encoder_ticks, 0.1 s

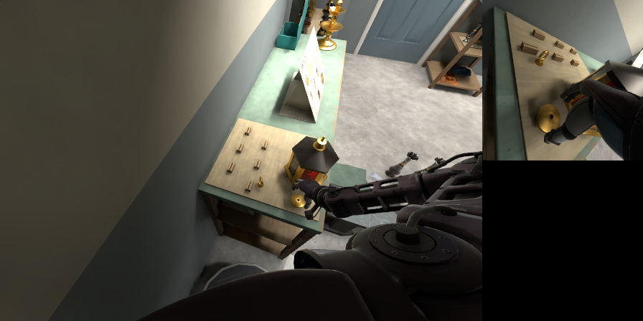R joints 41 77 -105 111 -22 -36 110, 322 -320 52, 3 0 -100, 100 4 2, 66, tips 12 0 105, 20 78 105, 5 79 105, -8 33 56, -18 33 50. Torso joints 810. Base. Head -18 56. Camera 117 -25 719, 53 -17 -83, -31 -95 0
2510,2919,848,3311,1792,1643,3296,66,12,0,105,20,78,105,5,79,105,-8,33,56,-18,33,50,810,0,0,2048,1844,2686

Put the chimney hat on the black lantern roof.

2491,2894,855,3279,1771,1643,3322,66,12,0,105,20,79,106,5,78,105,-8,33,56,-18,33,50,810,0,0,2048,1845,2686
